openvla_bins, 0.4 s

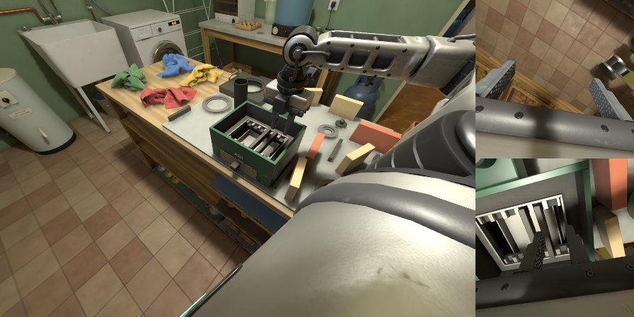R 126 -92 506, 0 64 77, 78 48 -40, 32. L -414 72 181, -16 47 87, 91 41 -5, 110. Base. Head -38 50. Camera 474, 0 -64 -76

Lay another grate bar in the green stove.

201 117 128 126 126 127 73 128 128 128 128 128 128 255 128 128 128 128 128
